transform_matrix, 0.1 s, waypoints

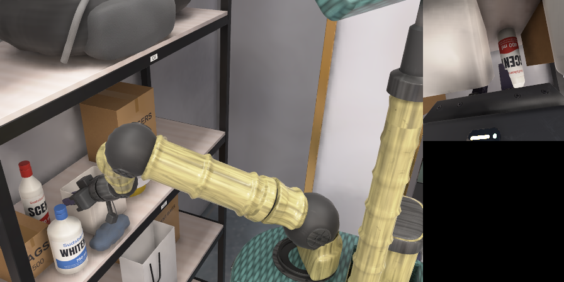R 727 -2 1177, 86 -1 -50, 0 100 -1, 24. Camera -38 691 1887, 37 -79 -48, -91 -42 0
matrix: -0.503 0.000 0.864 0.727 -0.011 1.000 -0.006 -0.002 -0.864 -0.013 -0.503 1.177; gripper: 0.024

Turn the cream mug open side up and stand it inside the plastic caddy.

matrix: -0.503 0.000 0.865 0.713 -0.013 1.000 -0.008 -0.003 -0.864 -0.016 -0.502 1.192; gripper: 0.023
